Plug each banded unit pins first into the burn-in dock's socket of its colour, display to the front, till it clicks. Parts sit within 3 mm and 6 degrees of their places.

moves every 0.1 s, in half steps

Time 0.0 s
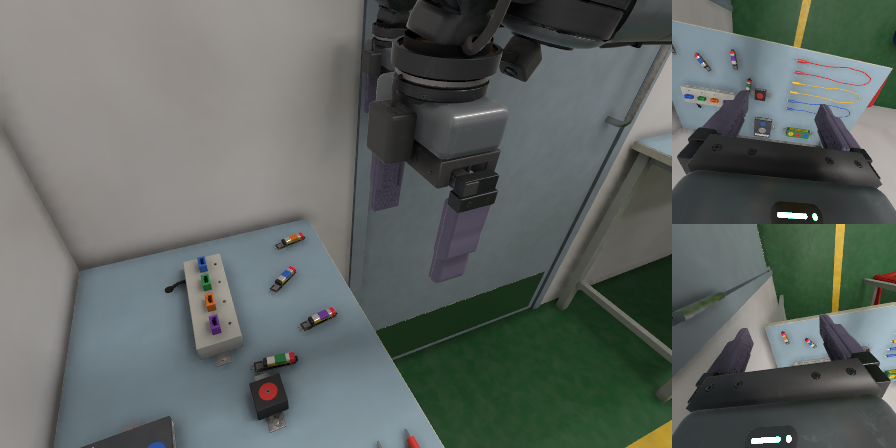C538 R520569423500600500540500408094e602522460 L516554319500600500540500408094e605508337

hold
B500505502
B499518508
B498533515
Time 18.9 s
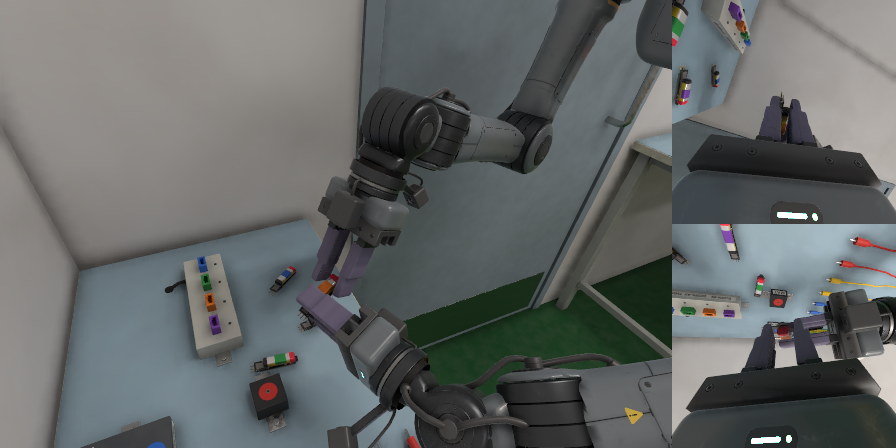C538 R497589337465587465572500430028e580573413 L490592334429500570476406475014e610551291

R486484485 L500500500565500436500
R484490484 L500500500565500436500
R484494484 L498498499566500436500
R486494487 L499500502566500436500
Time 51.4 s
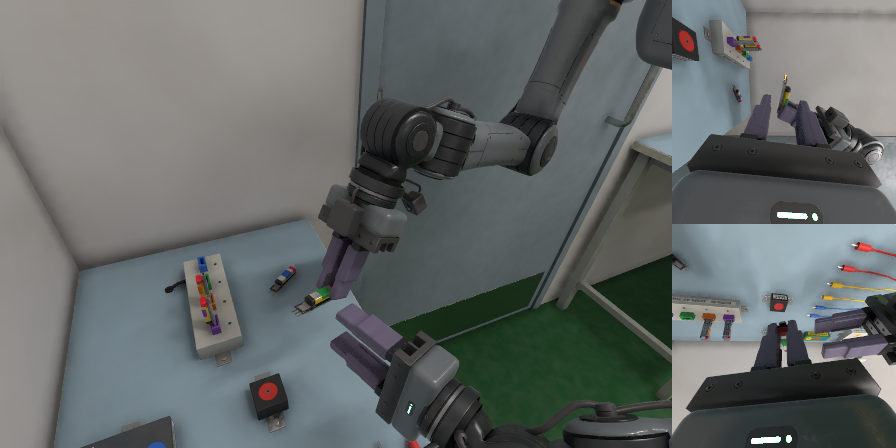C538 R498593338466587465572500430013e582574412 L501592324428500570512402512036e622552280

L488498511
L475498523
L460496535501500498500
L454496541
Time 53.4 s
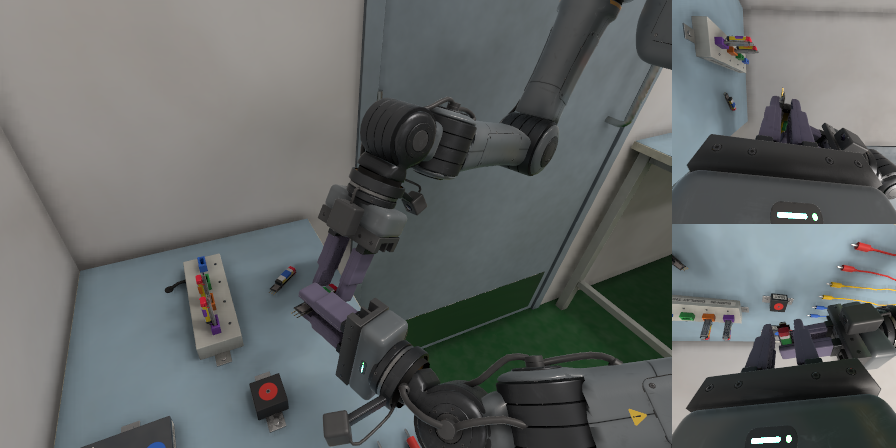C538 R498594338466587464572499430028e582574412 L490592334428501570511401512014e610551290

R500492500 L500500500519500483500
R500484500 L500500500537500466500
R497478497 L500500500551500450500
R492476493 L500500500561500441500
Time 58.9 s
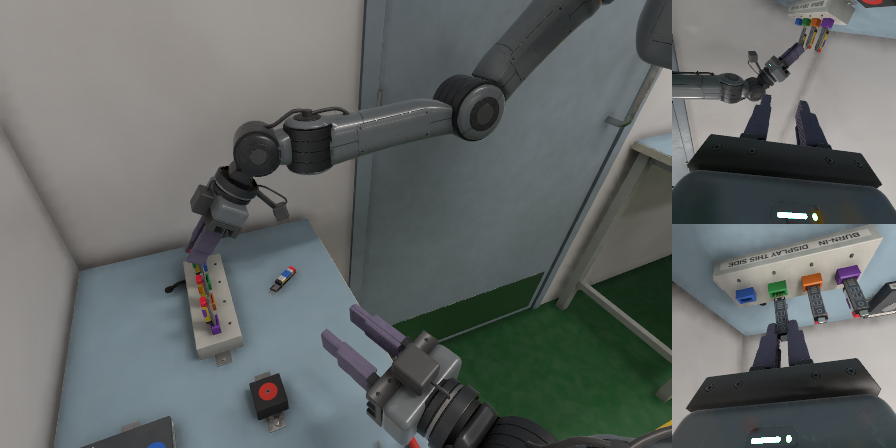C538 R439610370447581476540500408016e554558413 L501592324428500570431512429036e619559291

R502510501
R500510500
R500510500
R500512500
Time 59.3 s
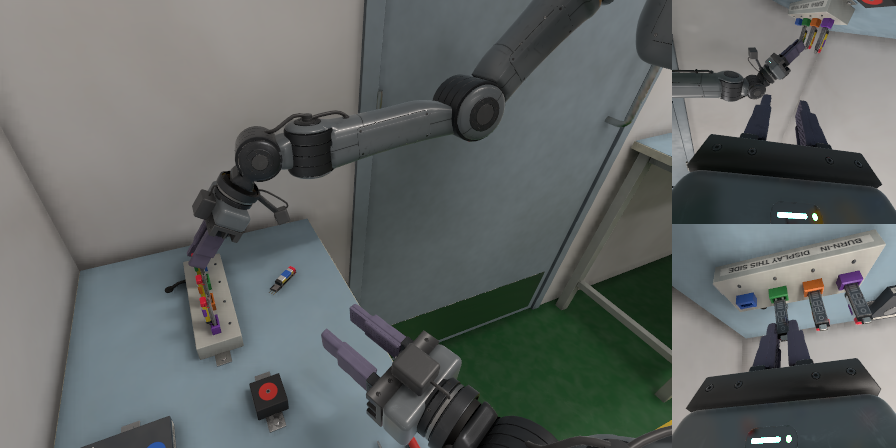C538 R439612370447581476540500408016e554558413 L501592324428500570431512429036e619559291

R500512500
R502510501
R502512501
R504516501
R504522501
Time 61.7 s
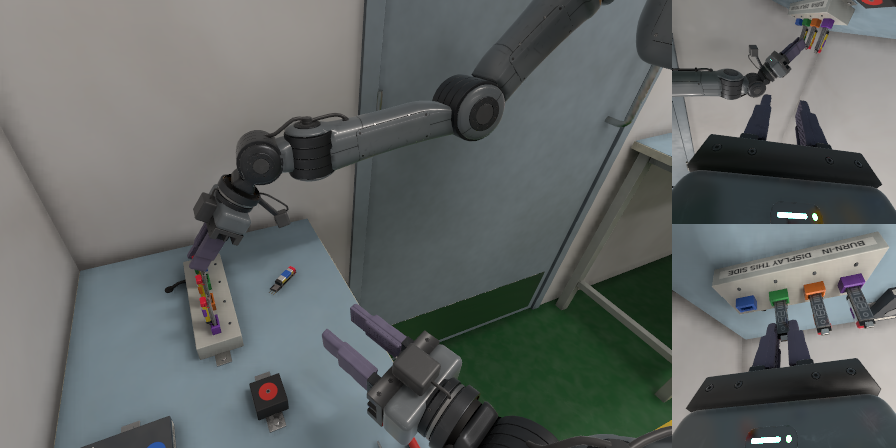C538 R439613370446581476541499409023e553558413 L501592324428501570431512429036e619559291

hold
hold
hold
R509496505 L500500500490500509500
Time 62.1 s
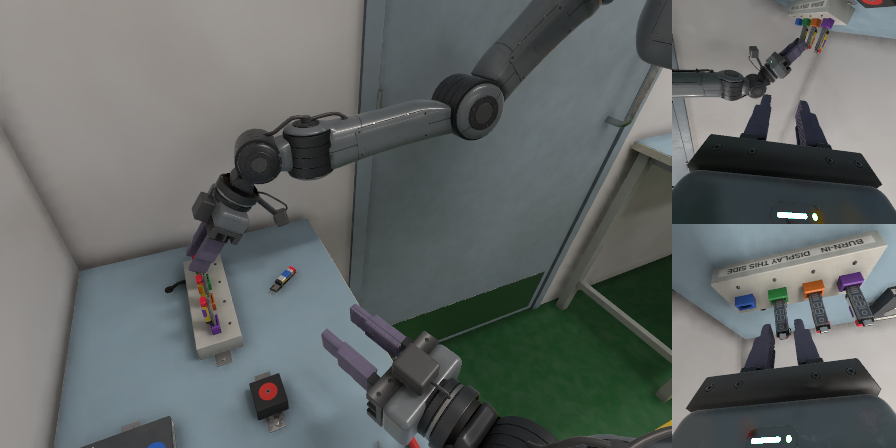C538 R439613370447581476541499409030e553558413 L501592324428500570431512429036e619559291

R523484512 L500500500472500526500
R546478520501496498500 L502500501455500544500
R569478528504488495500 L502502501442500556500
R574490530508478490508 L500500500434500564500
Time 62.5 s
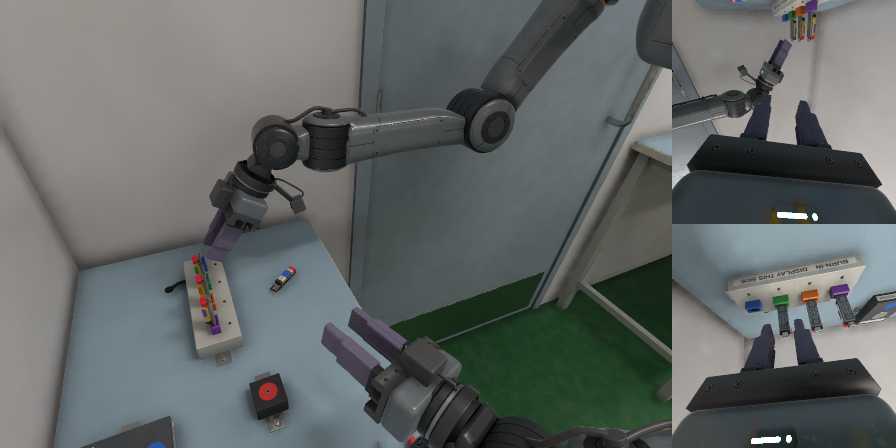C538 R449608374449582475544500410030e563566416 L501592324428500570434469432036e621558289

R565508527510470489500 L500498500431500565500
R554518523511468487500 L498500499433500566500
R552524522512468485500 L500502500433500566500
R552524522512466485500 L500500500434500564500
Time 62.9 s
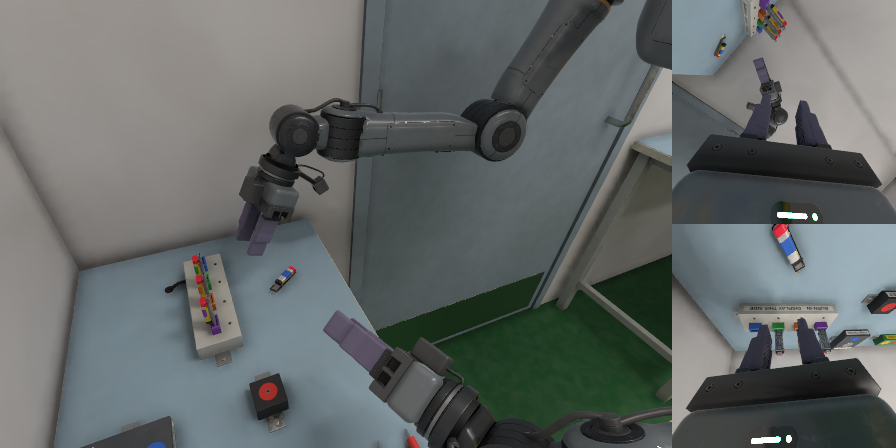C538 R462611380464589472564501423038e569570418 L501592324428500570464414464036e622556285

R552524520511466487500 L500498500434500564500
R550524520511468487500 L501500498437500559500
R550526521511468487500 L501500498446500551500
R540524518510474489500 L500500500465500534500
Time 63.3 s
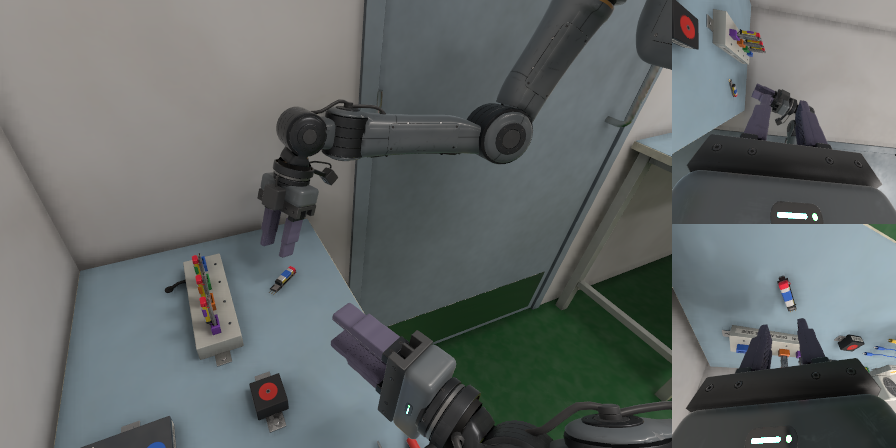C538 R473617384480594472581500441038e572572418 L501592324428501570507401508036e622553281

R527526514507482492500 L500500500484500516500
R516522508504490495500
R508512503 L498500499
hold
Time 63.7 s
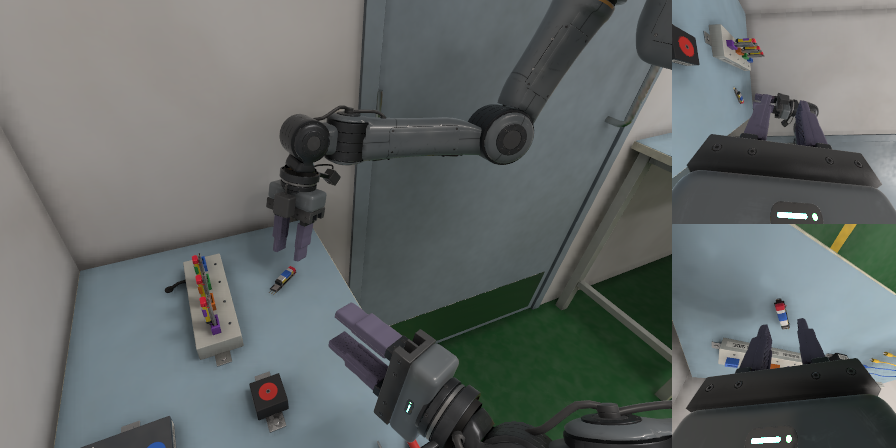C538 R477621386486596474586499449038e573573419 L501592324428501570514402516036e622553281

hold
hold
hold
R497514501500498500500
R497530503499498502500
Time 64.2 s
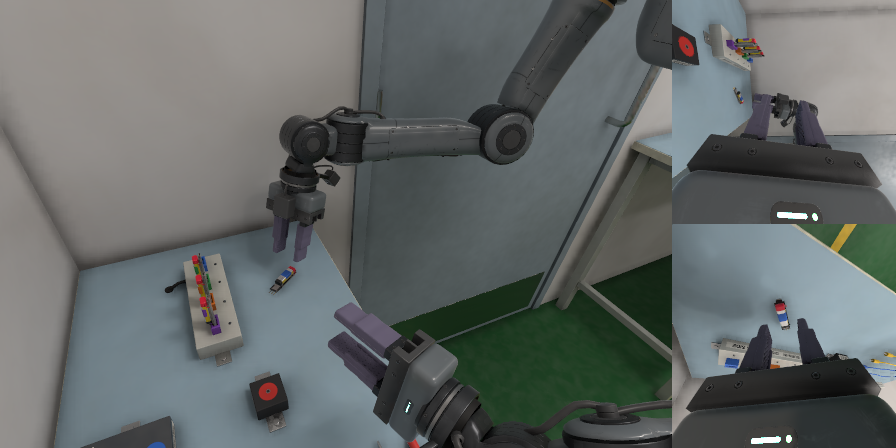C538 R477622386486596474586499449038e572572419 L501592324428501570514402515036e622553281

R497542503
R500546500
R501540498
R500530500
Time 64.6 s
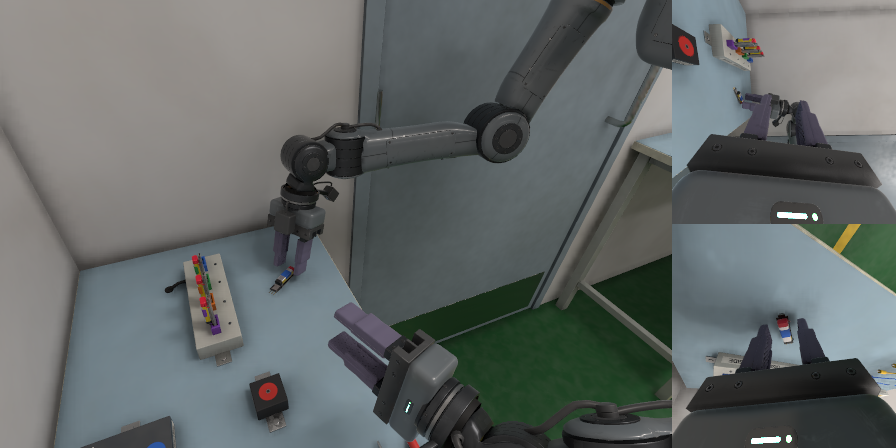C538 R477631386486595474586499449038e572573421 L501592324428501570514402515036e622553281

R500518500
hold
R500500500
hold
hold
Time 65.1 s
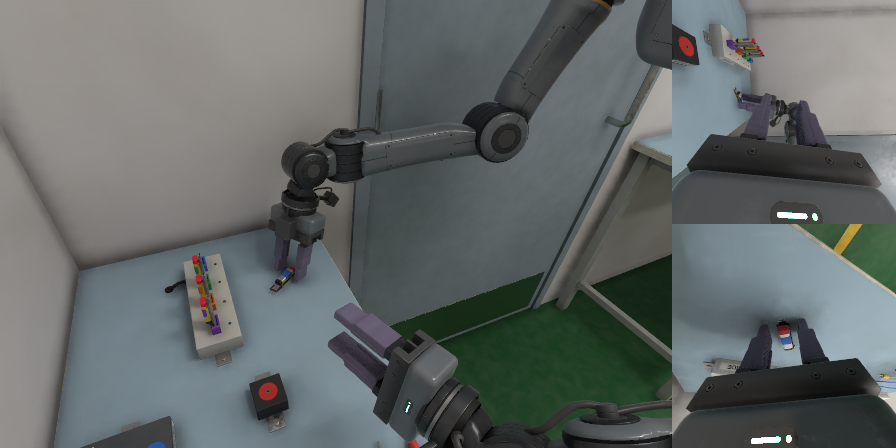C538 R477634386485595474586499449038e572573422 L501592324428501570514402515036e622553281

R500500500500498500472
hold
R500500500500500500500
R500500500
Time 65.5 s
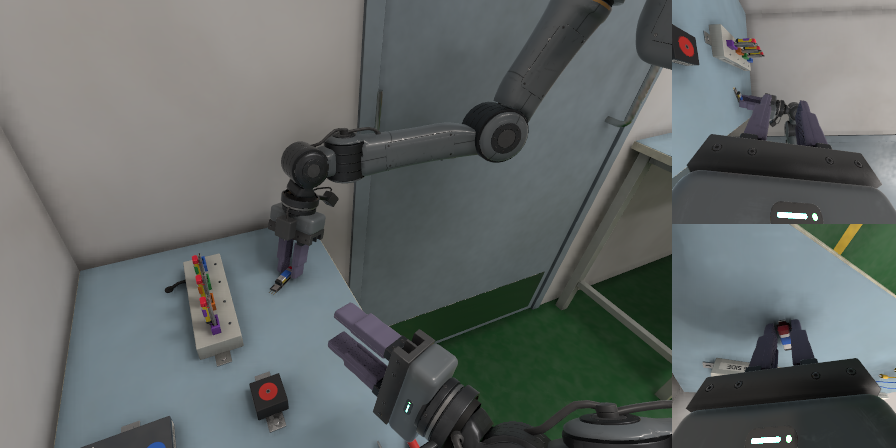C538 R477634386486595474587499450016e571573422 L501592324428501570514402515036e622553281

hold
hold
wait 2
R501488496
R503468491497502501500
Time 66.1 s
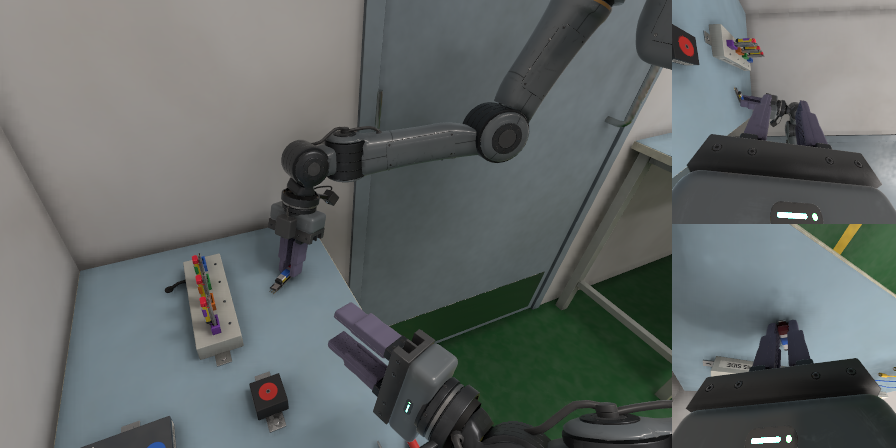C538 R477632386485595473586499450016e572573422 L501592324428501570514402515036e622553281

R507446479497504501500
R514426465497506503500
R522418448494508504500
R529422436492510504500
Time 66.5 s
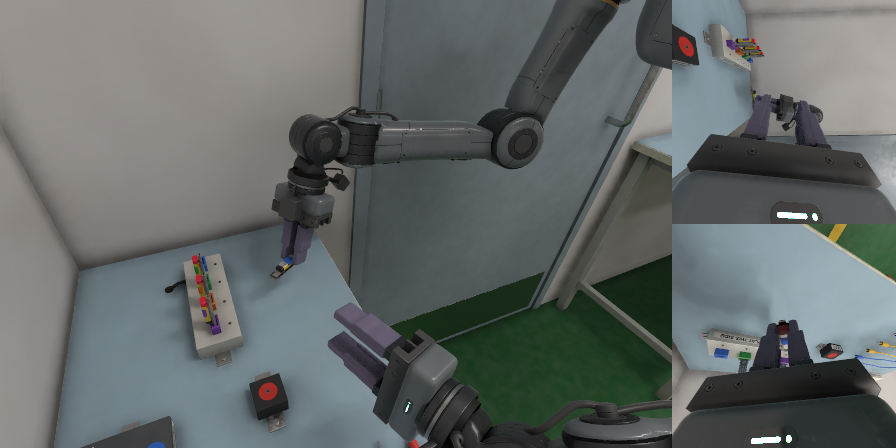C538 R481616377481594471584500445016e577574417 L500592324428501570514402515036e622553281

R533432423492512506500
R536442415492512506500
R539452412492512506500
R540456410492512506500
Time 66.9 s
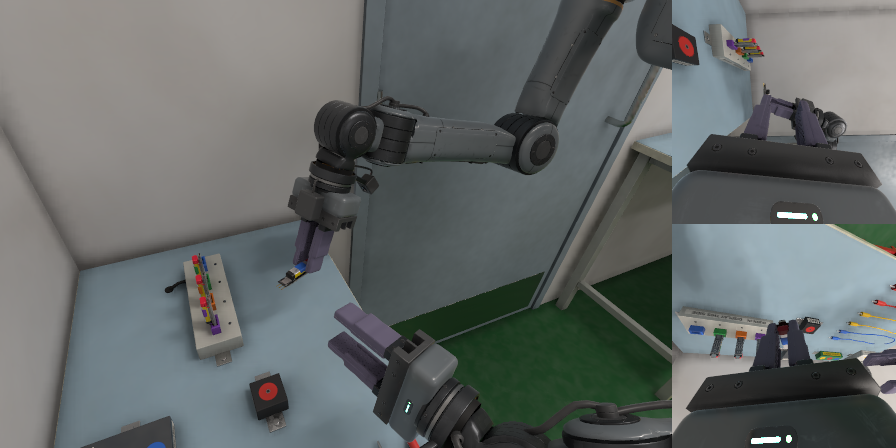C538 R489603358474591468578500437016e582574413 L501592324428501570514402515036e622553281

R540458410492512506500
R539460412492512506500
R534466425492510506500
R523474445494506504500
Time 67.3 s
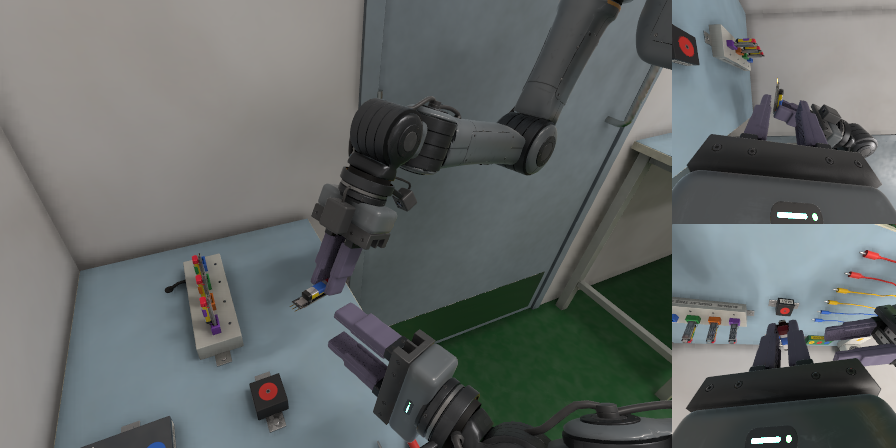C538 R497595341467588465572499431016e582575414 L501592324428501570514402515036e622553281

R513484469497504503500
R505494487
R501500498498500499500
hold
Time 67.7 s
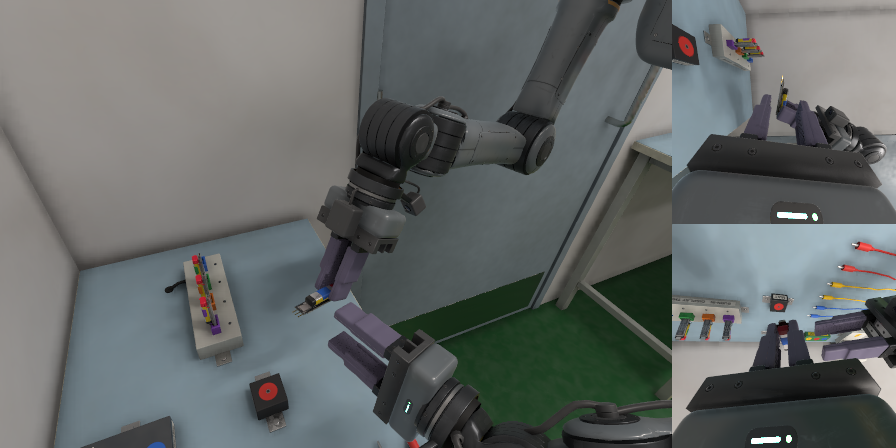C538 R498594338466587464572499430016e581574414 L501592324428501570514402515036e622553281

hold
hold
L490500511
L477502524
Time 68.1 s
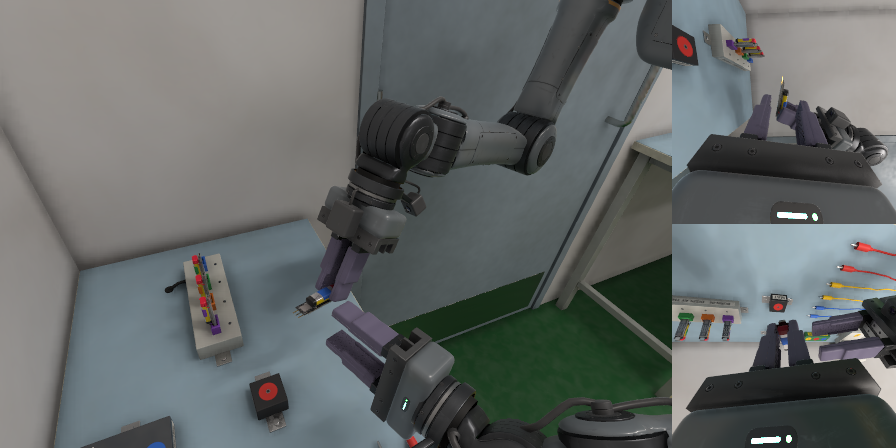C538 R498594338467587464572499430016e582574413 L499592325428501570514402515036e621553282

L464500536501500498500
L458502543
L462502538
L474500527
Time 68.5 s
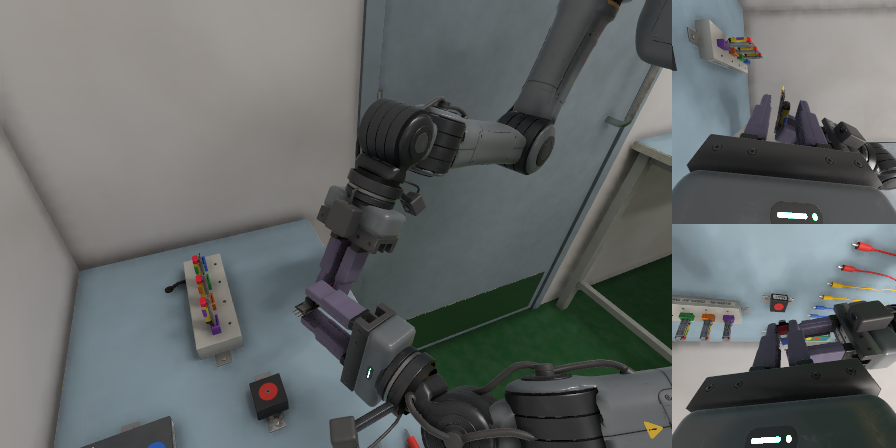C538 R497594338466587464572499430016e581574413 L491592333428501570513402515036e612552289

L487500513
hold
hold
L500500500500500500474
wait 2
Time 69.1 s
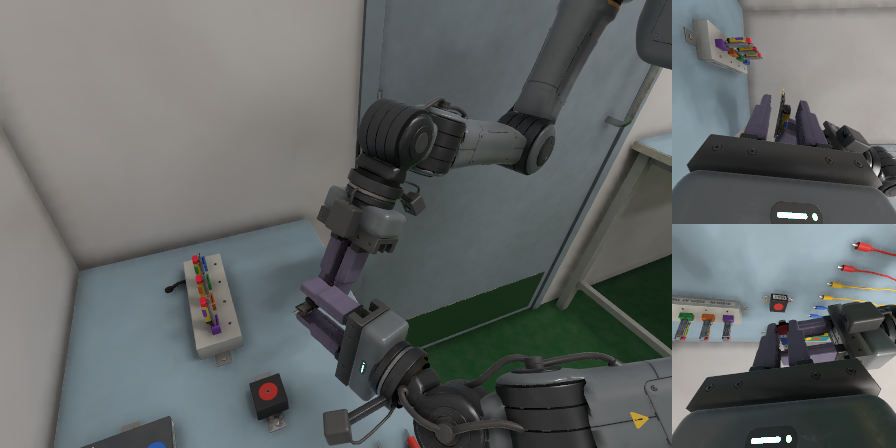C538 R498594338467587464572499430016e582574413 L490592334428501570513402515036e610552291

hold
hold
hold
hold
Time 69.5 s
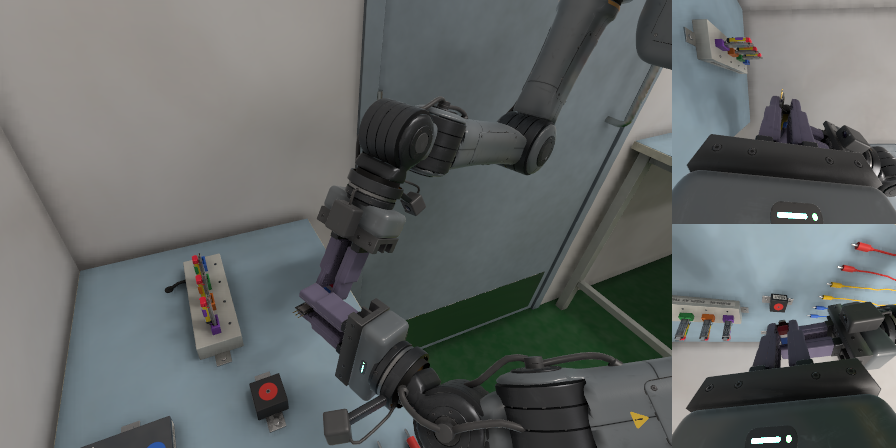C538 R498594338466587464572499430016e582574413 L490592334428501570513402515014e610552291

hold
R500500500500500500512 L500500500500500500495
hold
hold
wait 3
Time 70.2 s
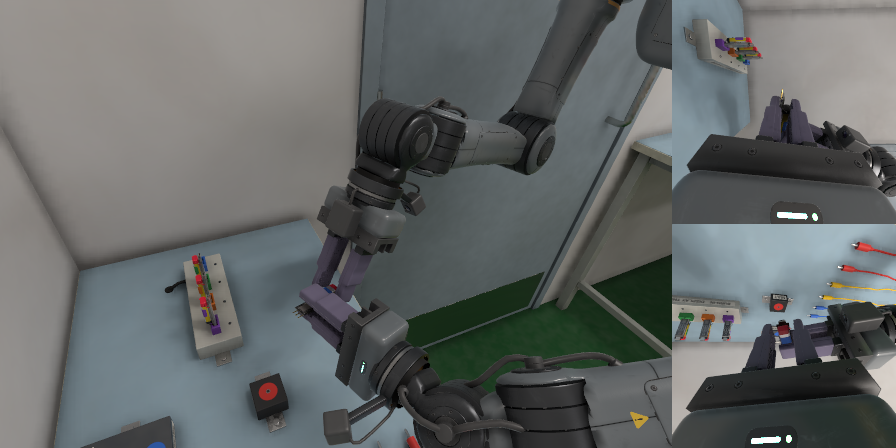C538 R498594338467587464572499430028e582574413 L490592334428501570513402515014e610552291

R500498500 L500500500503500497500
R500492500 L500500500519500481500
R500484500 L500500500538498464500
R497478497 L500500500551498450500
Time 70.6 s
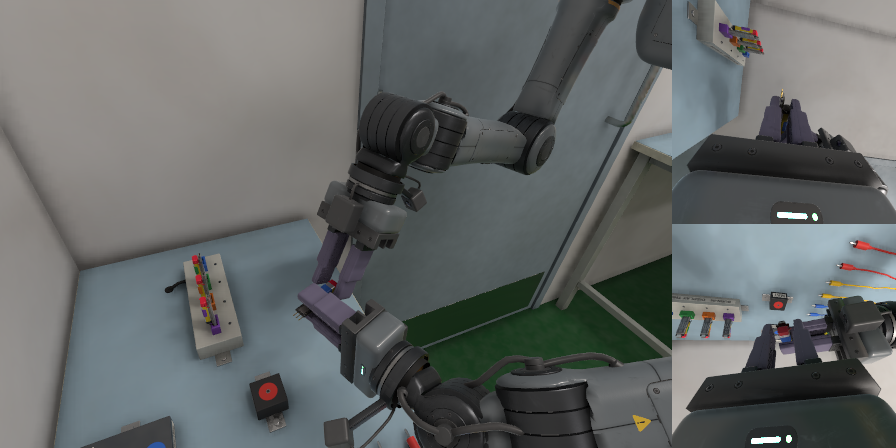C538 R498592338467587464572499430028e581574413 L490592334428501569494400495014e611553292

R494476494 L500500500561500441500
R491478490 L499500497566500436500
R486484487 L500500500567500434500
R484490484 L501500503567498434500
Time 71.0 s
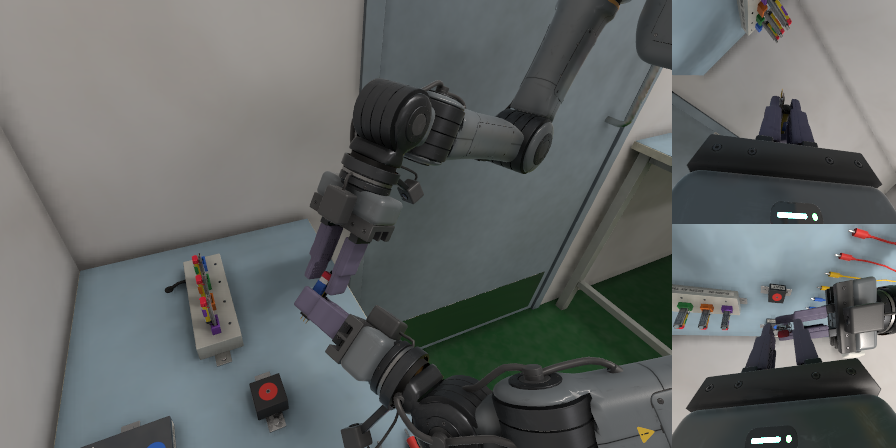C538 R495587335467587464572499430028e578572410 L490592334428501570450429451014e610554295

R484492484 L500500500566498436500
R486492487 L500500500568500437500
R487490487 L498498499566500438500
R489492488 L500498500557500446500
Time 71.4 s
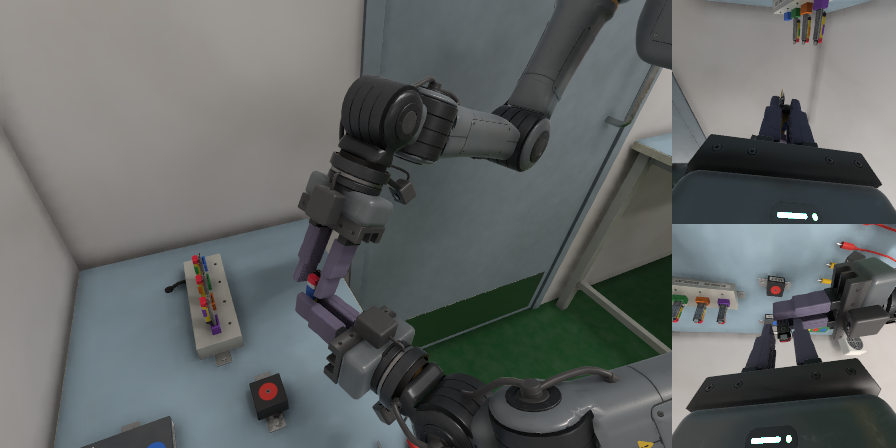C538 R492585332466587464572499430028e575569408 L490592334428501570431490429014e608554299

R491496489 L500500500545500456500
R494498494 L502502501526500475500
hold
L500500500
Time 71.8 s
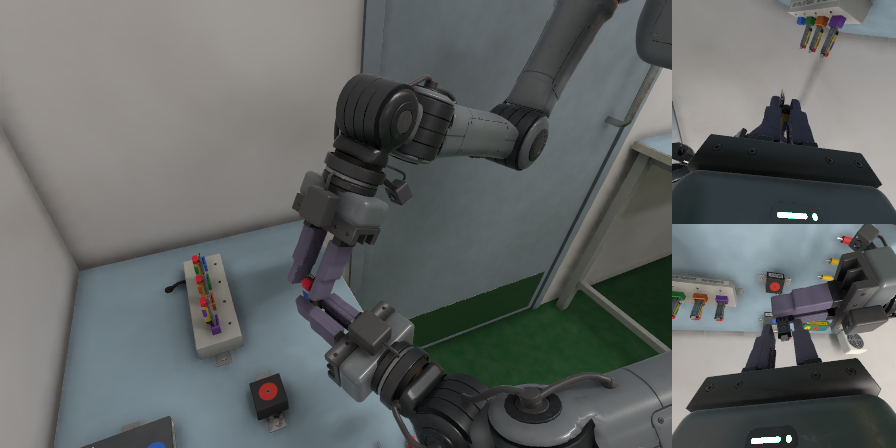C538 R491585331466587464572499430028e574568407 L490592334428501570431512429014e606554300

R502502501500500500472
L498500499500500500500
R500500500
hold
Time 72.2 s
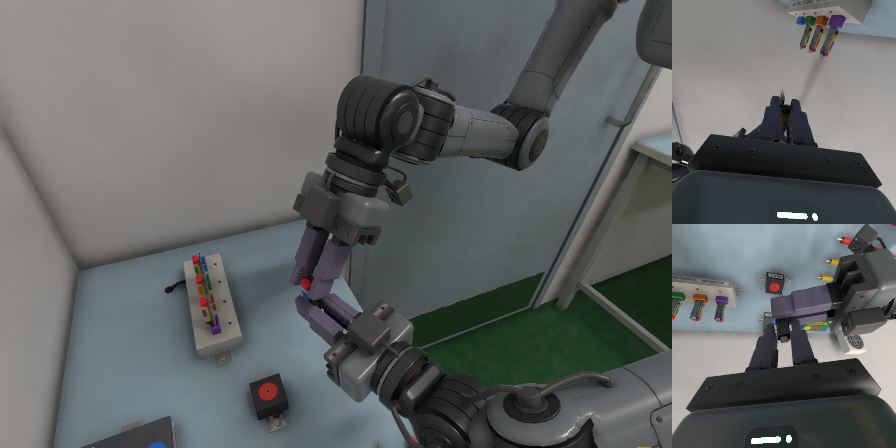C538 R491585331466587464572499430017e574568407 L490592334428501570431512429014e606553300

hold
hold
L500500500500500500522
hold
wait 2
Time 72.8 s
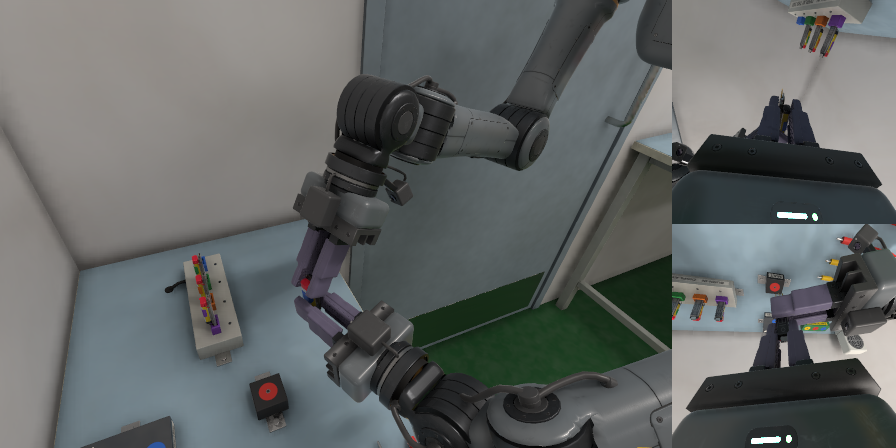C538 R491585331466587464572499430016e574568407 L490592334428501570431512429024e606553300

hold
hold
R497500501 L503500499
R487500513 L512500489
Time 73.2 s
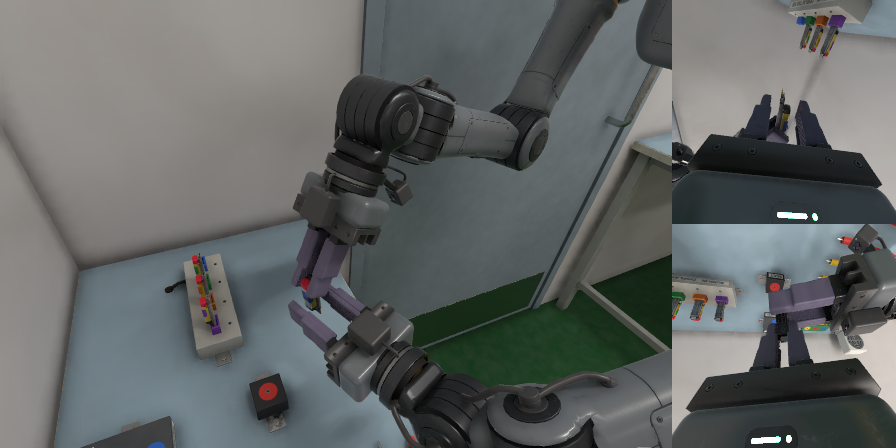C538 R491585331466587464572499430016e574568407 L490592334428501570431512429036e606554300

R471502528 L523500476
R455508546498504499500 L536500464
R439514559497510501500 L543500460
R432518568499514504500 L540500465
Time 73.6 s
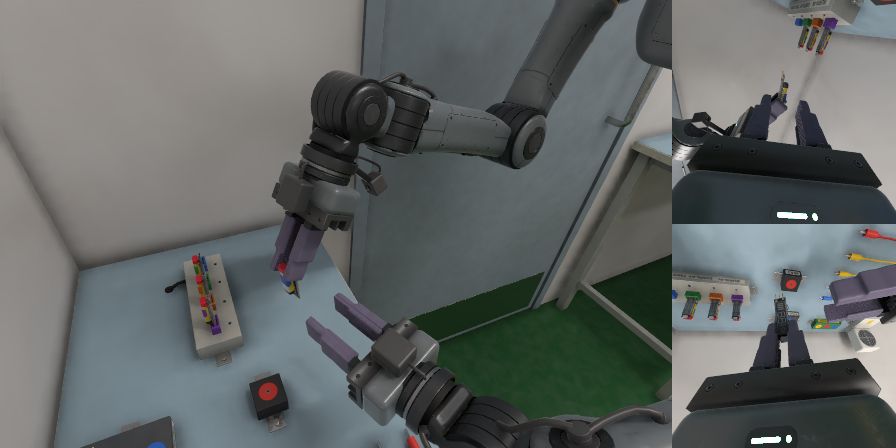C538 R481587341465587464569498428016e572568408 L497592327428501570431512429036e615558295

R429520571498516506500 L527498476
R426520572498518506500 L513498487
R426522572498518506500
R426522572498516506500
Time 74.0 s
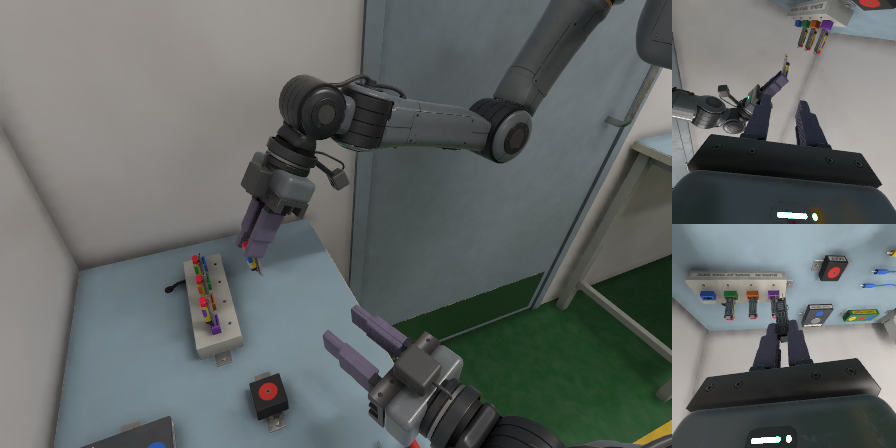C538 R466592356458585468560499420016e567568413 L501592324428501570431512429036e619560293

R429522571498516506500
R429522571498518506500
R429522571498518506500
R429522571498516506500
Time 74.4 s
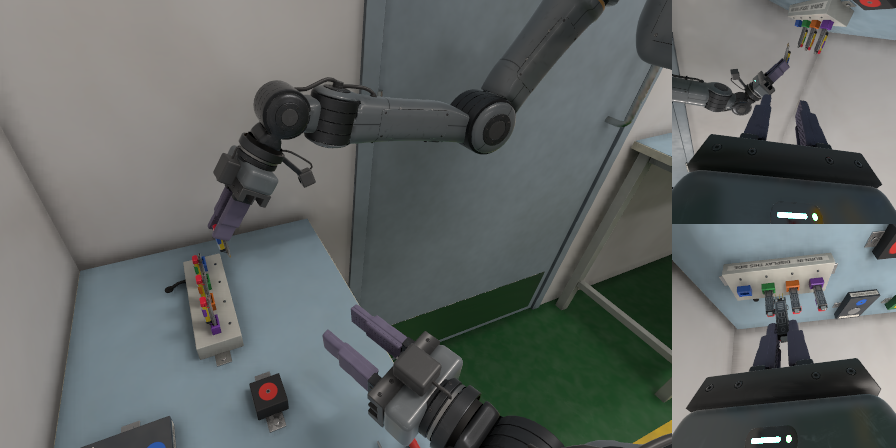C538 R450597372451583472549500413016e561566418 L501592324428501570431512429036e619560293

R428524566498516506500
R436530544497512503500
R447534520499508502500
R467534503
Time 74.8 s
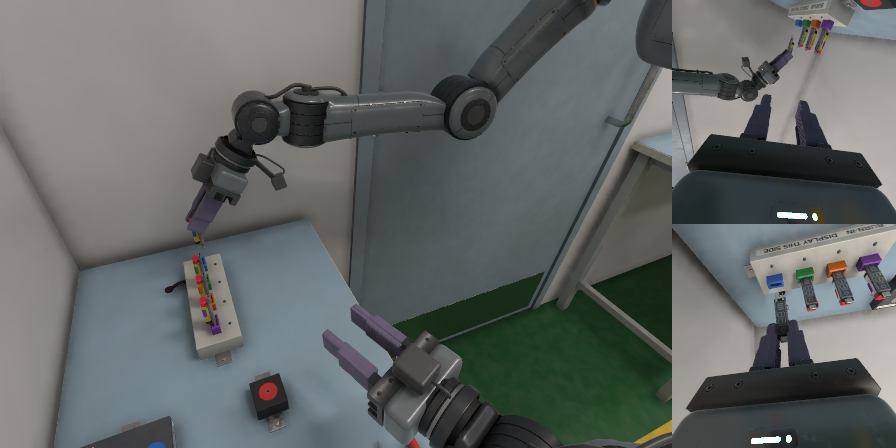C538 R436603382446581476541500409016e552560420 L501592324428501570431512429036e619560293

R486532497
R497522497
hold
R500498500
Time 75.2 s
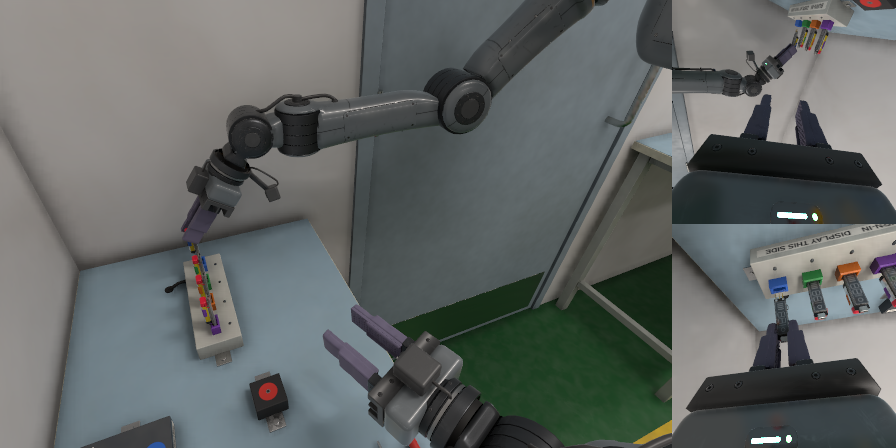C538 R434608382446581476541500409016e550558420 L501592324428501570431512429036e619560293

hold
hold
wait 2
R500502500
R503506499498500499500
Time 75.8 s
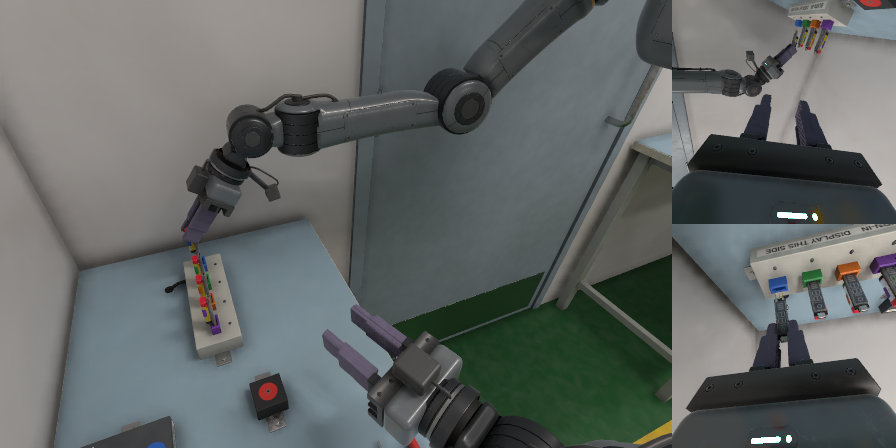C538 R434608382446581476541500409016e550558420 L501592324428501570431512429036e619560293

R504510499
R504512501
R502512501
R502510501
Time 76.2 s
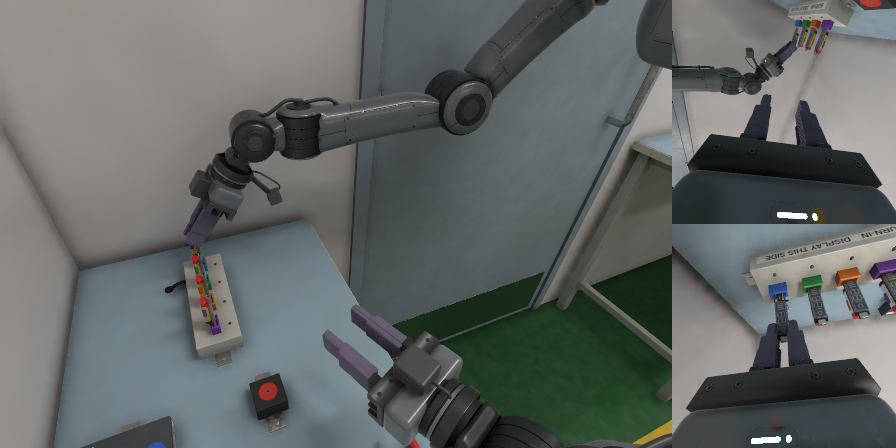C538 R435610382446581476541499409016e551559420 L501592324428501570431512429036e619560293

R502510501
R502510501
R502512501
R502512501
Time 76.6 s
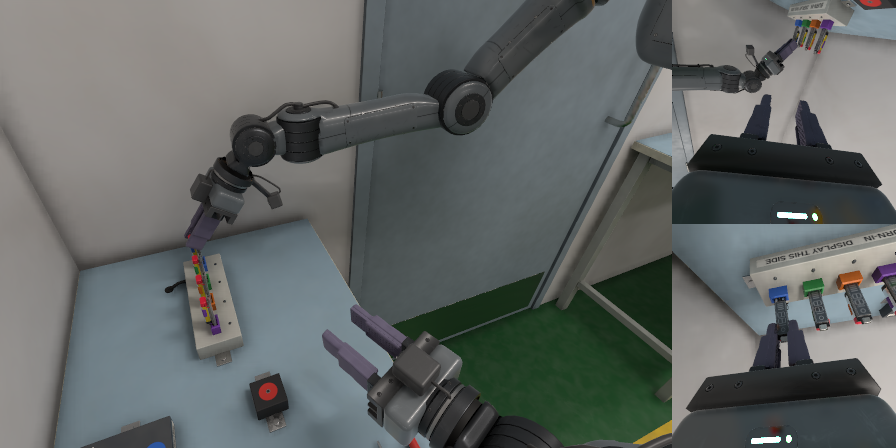C538 R435612382446580475541499409016e551559420 L501592324428501570431512429036e619560293

R502512501
R504512501
R504512501
R506518502
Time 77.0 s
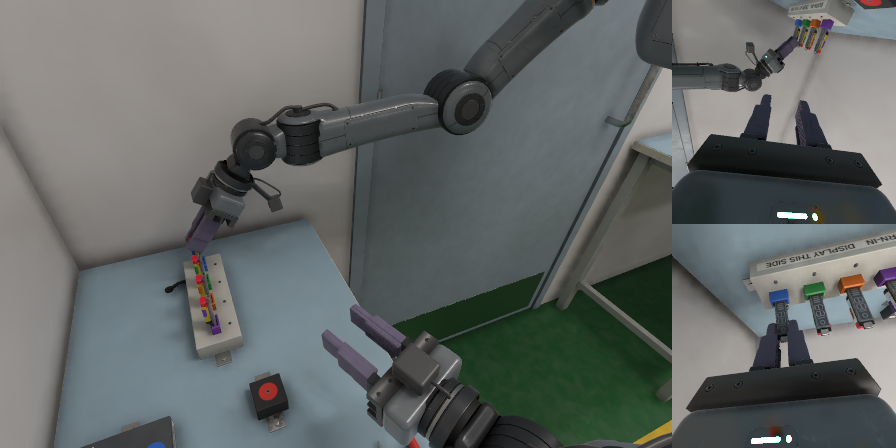C538 R435613382446580475541499409016e551559421 L501592324428501570431512429036e619560293

R506522502
R508528503
R508532503 L502500501
R509536503
R511540504501502498500
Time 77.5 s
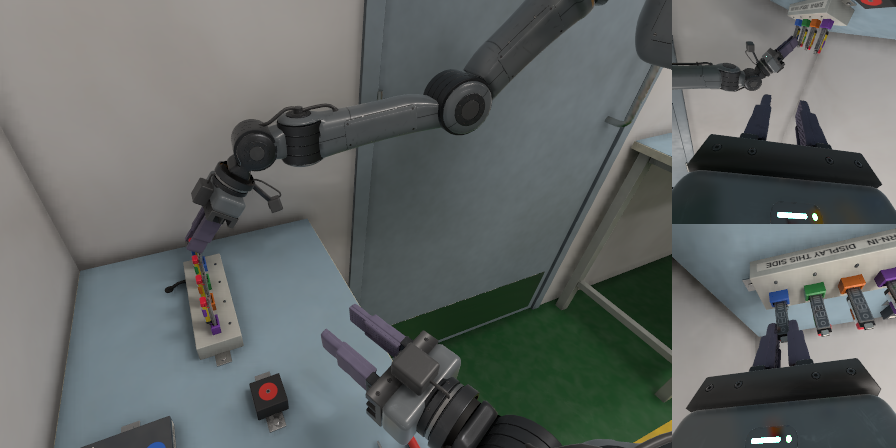C538 R434614382445580475541500409016e551559421 L500592324428501570431512429036e619560293

R511544504
R504502499501500498500
R504502501
hold
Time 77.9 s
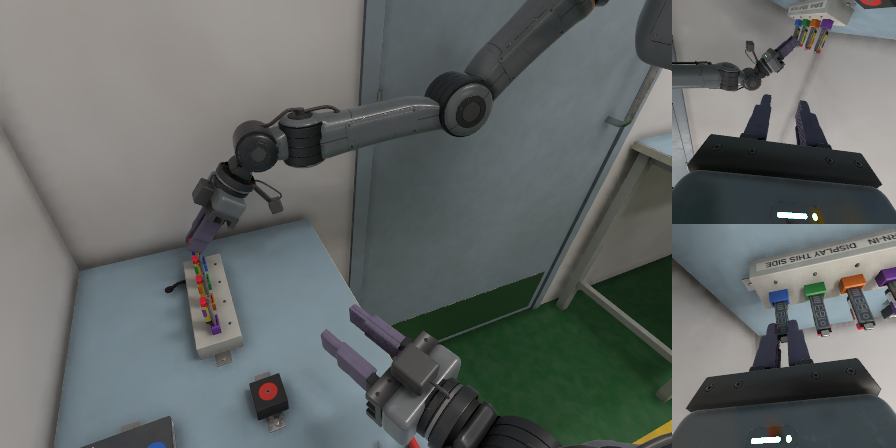C538 R434614382444579475540500409016e551559421 L501592324428501570431512429036e619560293

hold
hold
hold
R502500501501500496500
R500498500
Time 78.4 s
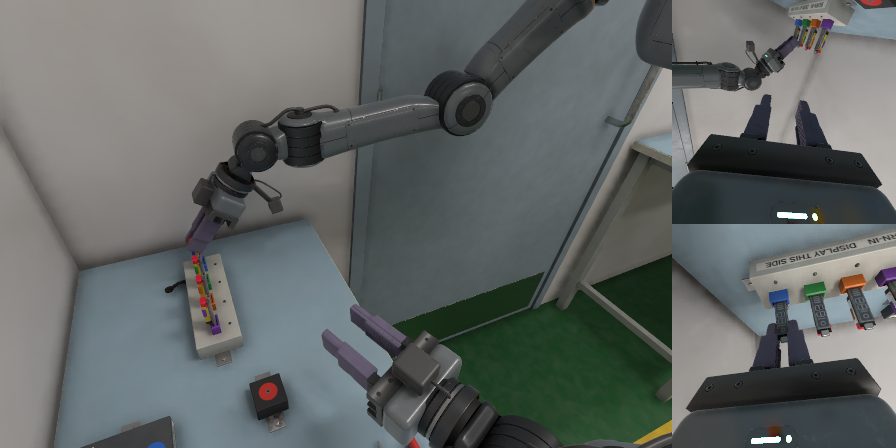C538 R434614382445580475540500409016e551559421 L501592324428501570431512429036e619560293

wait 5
R500494500
hold
hold
R500494500501500496514
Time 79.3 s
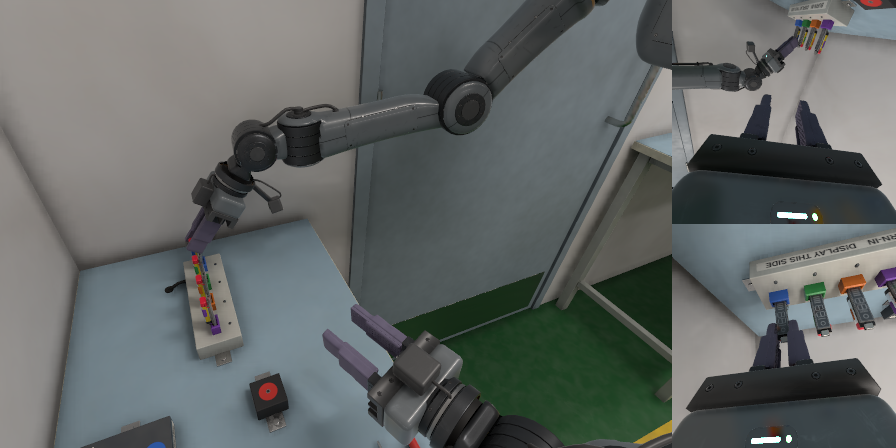C538 R434614382445580475540500409016e551559421 L501592324428501570431512429036e619560293

hold
hold
hold
hold
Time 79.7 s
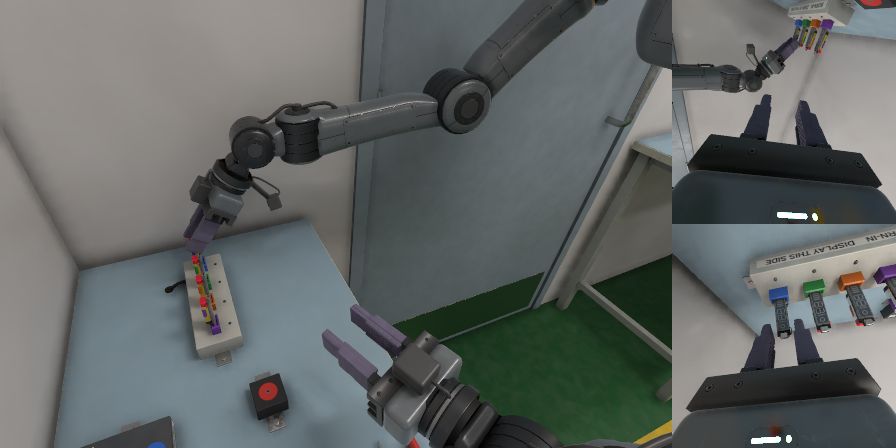C538 R434613382446581476540500409030e550558420 L501592324428501570431512429036e619560293

hold
R508498503
R520488509
R537478515
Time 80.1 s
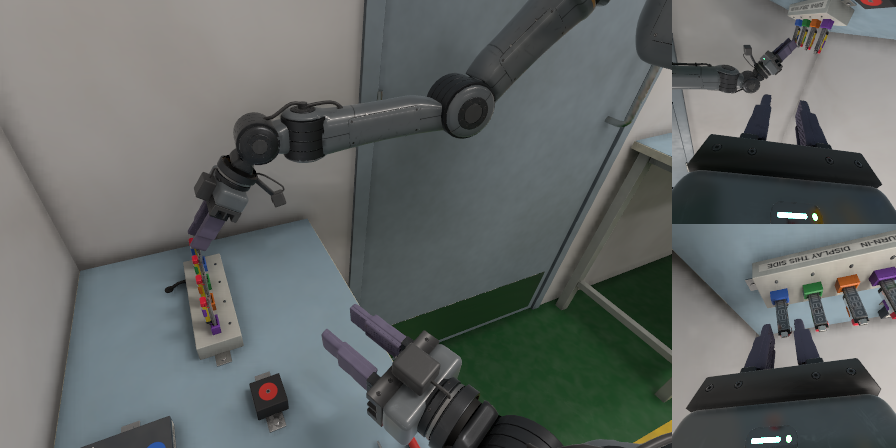C538 R437611383446581476540500409030e553560421 L501592324428501570431512429036e619560293

R552468522
R560458527500500500530
R565454531
R566454529
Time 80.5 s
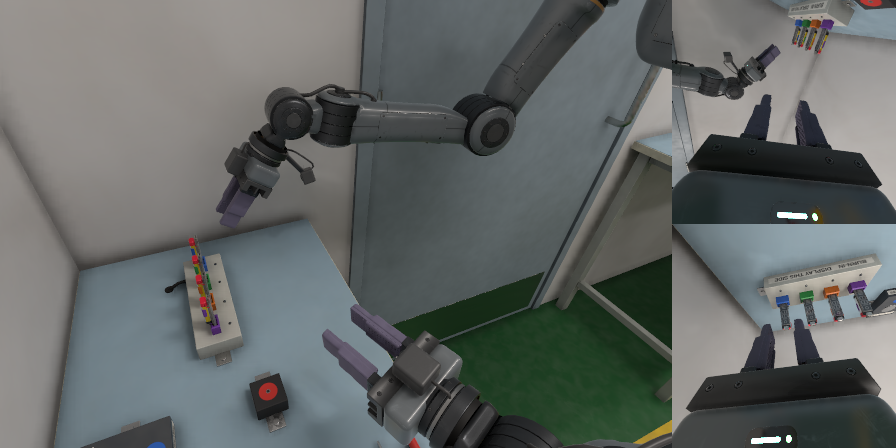C538 R451601389446581476540500409030e566570424 L501592324428501570431512429036e619560293

R562456528
R551462524
R538474517
R522484510
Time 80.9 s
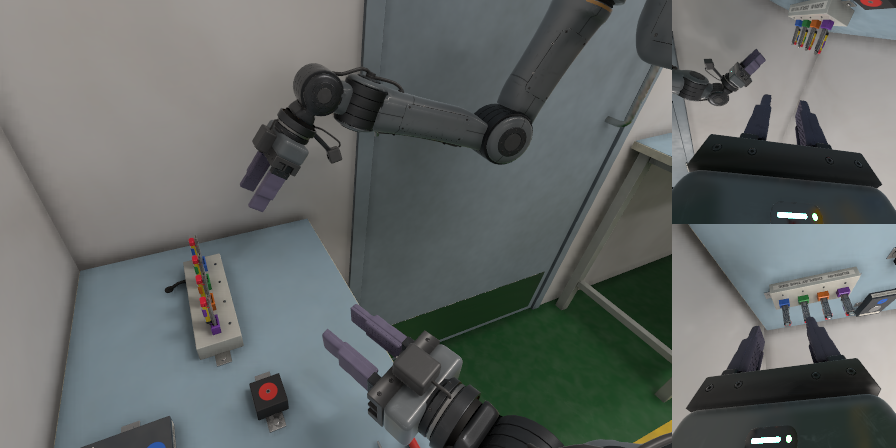C538 R461594394446581476540500409060e575575425 L501592324428501570431512429036e619560293

hold
R500498500
hold
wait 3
R500502500
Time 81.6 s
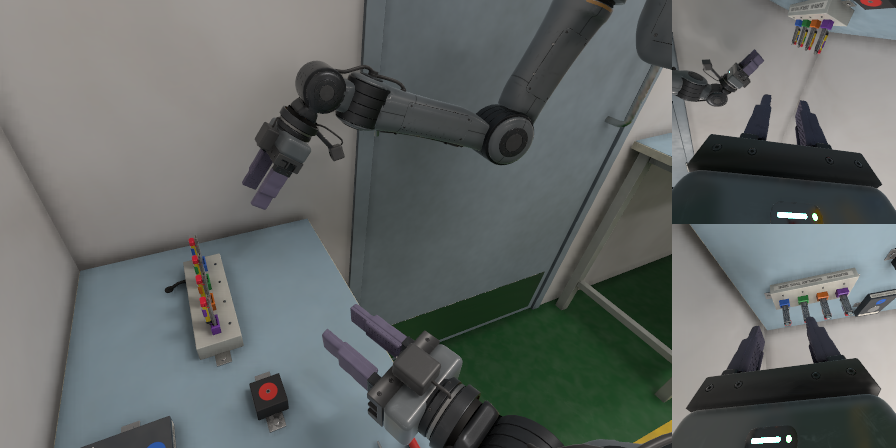C538 R462594394446581476540500409060e576575425 L501592324428501570431512429036e619560293

hold
R500502500
hold
hold
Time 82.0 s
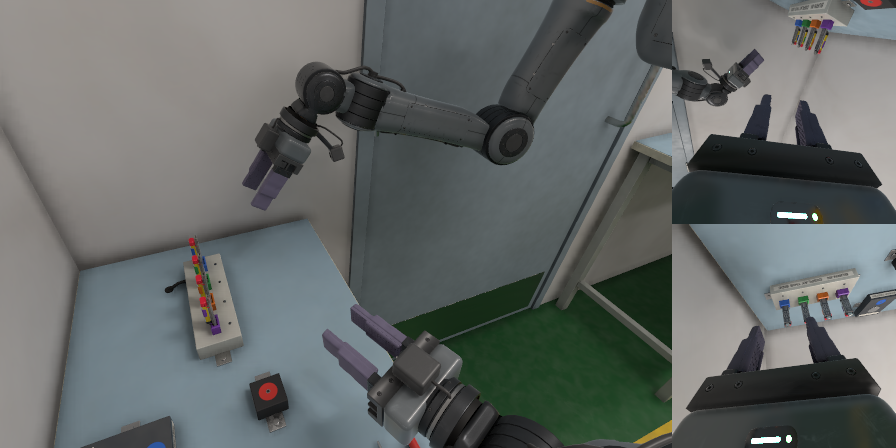C538 R462594394446581476540500409060e576575425 L501592324428501570431512429036e619560293

hold
hold
hold
hold
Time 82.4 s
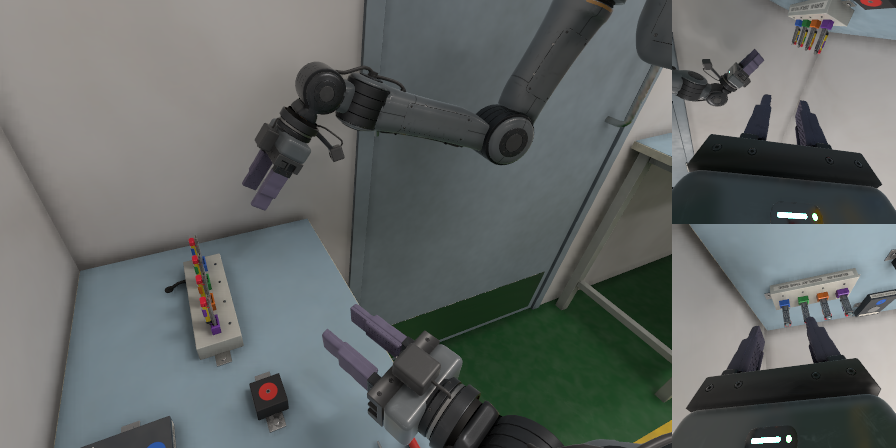C538 R462594394446581476540500409060e576575425 L501592324428501570431512429036e619560293

hold
hold
hold
hold
